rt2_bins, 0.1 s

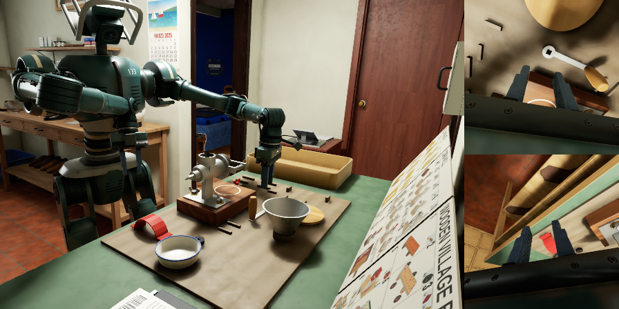R 259 -28 126, 34 -12 -93, 33 94 0, 33. L 562 281 100, -2 -1 -100, 34 -94 1, 38. Base. Camera 1147 -465 450, -68 68 -27, 70 71 3

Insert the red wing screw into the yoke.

0 128 128 128 128 128 128 179 118 130 129 128 128 151 170 128 128 128
